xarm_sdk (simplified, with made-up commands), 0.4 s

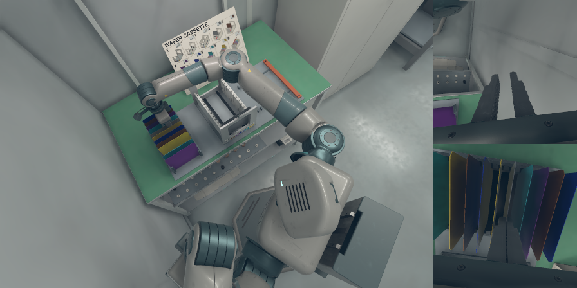R 691 -76 1007, 0 0 -100, 91 -42 0, 0. L 248 288 1303, 24 37 -90, 6 92 39, 20. Base. Camera 147 148 1948, 29 -25 -92, -83 -54 -12
right.set_servo_cartesian([691.5, -76.3, 1007.2, 179.9, 0.0, 65.2])
right.set_gripper_position(0)
left.set_servo_cartesian([247.8, 287.6, 1303.5, 156.4, 11.7, 171.4])
left.set_gripper_position(133)
base.move(0.0, 0.0, 0.0)

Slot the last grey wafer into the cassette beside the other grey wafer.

right.set_servo_cartesian([691.7, -76.5, 1021.3, 179.9, 0.0, 65.2])
left.set_servo_cartesian([247.8, 287.9, 1303.4, 156.5, 11.8, 171.4])
base.move(0.1, 0.1, 0.0)
